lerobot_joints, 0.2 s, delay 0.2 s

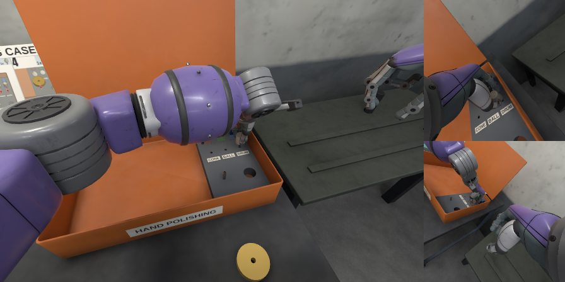R joints 148 97 -95 111 104 -77 -13, 415 -403 242, 0 0 -100, 88 48 0, 31, tips 15 24 125, 23 70 126, 6 69 125, -10 40 66. L joints 112 -7 -91 72 48 -79 83, 560 -179 79, -1 -3 -100, -100 3 1, 15, tips 15 -31 124, 24 -61 125, 6 -61 125, -10 -43 55. Torso joints 388. Base. Head -12 44. Camera 180 -17 451, 70 -15 -69, -21 -98 0
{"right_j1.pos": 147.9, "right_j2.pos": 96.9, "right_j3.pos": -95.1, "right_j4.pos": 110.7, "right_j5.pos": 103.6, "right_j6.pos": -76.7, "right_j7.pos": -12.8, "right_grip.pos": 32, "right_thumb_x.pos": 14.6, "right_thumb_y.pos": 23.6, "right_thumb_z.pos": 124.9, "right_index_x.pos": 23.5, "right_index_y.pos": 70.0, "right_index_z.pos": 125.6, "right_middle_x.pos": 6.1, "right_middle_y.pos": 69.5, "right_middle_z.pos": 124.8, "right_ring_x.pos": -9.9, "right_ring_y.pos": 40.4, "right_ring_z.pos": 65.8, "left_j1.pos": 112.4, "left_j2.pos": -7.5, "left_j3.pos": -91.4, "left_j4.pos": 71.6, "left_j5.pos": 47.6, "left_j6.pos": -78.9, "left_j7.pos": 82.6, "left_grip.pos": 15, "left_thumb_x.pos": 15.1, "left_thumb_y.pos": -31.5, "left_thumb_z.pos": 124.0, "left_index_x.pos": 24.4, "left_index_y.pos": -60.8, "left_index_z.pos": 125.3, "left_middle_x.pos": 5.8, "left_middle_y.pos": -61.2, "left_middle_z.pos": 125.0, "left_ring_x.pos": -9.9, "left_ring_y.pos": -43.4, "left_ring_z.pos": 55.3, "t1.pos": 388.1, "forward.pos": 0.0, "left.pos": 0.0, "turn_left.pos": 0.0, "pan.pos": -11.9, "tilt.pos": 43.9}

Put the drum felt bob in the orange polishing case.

{"right_j1.pos": 147.9, "right_j2.pos": 96.9, "right_j3.pos": -95.1, "right_j4.pos": 110.7, "right_j5.pos": 103.6, "right_j6.pos": -76.7, "right_j7.pos": -12.8, "right_grip.pos": 32, "right_thumb_x.pos": 14.5, "right_thumb_y.pos": 23.8, "right_thumb_z.pos": 124.8, "right_index_x.pos": 23.5, "right_index_y.pos": 70.3, "right_index_z.pos": 125.8, "right_middle_x.pos": 6.1, "right_middle_y.pos": 69.5, "right_middle_z.pos": 124.7, "right_ring_x.pos": -9.9, "right_ring_y.pos": 40.6, "right_ring_z.pos": 65.7, "left_j1.pos": 111.7, "left_j2.pos": -7.6, "left_j3.pos": -91.7, "left_j4.pos": 71.3, "left_j5.pos": 47.1, "left_j6.pos": -78.4, "left_j7.pos": 82.7, "left_grip.pos": 0, "left_thumb_x.pos": 16.0, "left_thumb_y.pos": -44.0, "left_thumb_z.pos": 120.2, "left_index_x.pos": 23.5, "left_index_y.pos": -55.8, "left_index_z.pos": 123.9, "left_middle_x.pos": 5.5, "left_middle_y.pos": -53.2, "left_middle_z.pos": 121.8, "left_ring_x.pos": -9.9, "left_ring_y.pos": -43.5, "left_ring_z.pos": 55.2, "t1.pos": 388.1, "forward.pos": 0.0, "left.pos": -0.1, "turn_left.pos": 0.0, "pan.pos": -11.9, "tilt.pos": 43.9}
